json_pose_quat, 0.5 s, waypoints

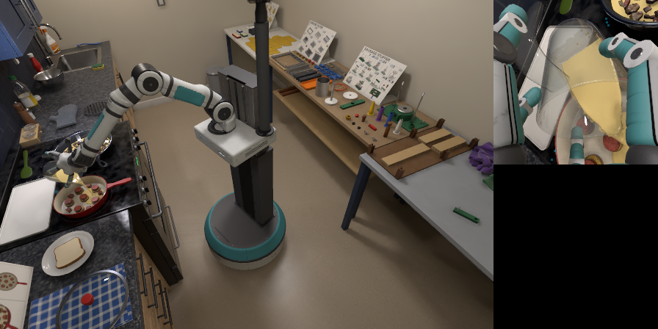R 754 -312 314, 39 -78 -50, -21 45 -87, 157, tips 0 -82 149, 48 -14 150, 50 72 146, -51 74 146, -49 -14 150. Base. Camera 656 949 1125, -44 -57 -70, -75 66 -7
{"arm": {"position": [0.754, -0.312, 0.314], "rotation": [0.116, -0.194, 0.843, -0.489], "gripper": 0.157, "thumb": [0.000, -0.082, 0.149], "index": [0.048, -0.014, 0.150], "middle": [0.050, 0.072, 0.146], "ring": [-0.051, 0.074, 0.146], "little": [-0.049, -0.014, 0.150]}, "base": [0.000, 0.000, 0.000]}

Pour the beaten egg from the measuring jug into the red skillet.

{"arm": {"position": [0.752, -0.308, 0.310], "rotation": [0.119, -0.193, 0.830, -0.510], "gripper": 0.142, "thumb": [0.000, -0.053, 0.153], "index": [0.038, -0.013, 0.149], "middle": [0.038, 0.051, 0.152], "ring": [-0.039, 0.053, 0.152], "little": [-0.037, -0.013, 0.149]}, "base": [0.000, 0.000, -0.001]}
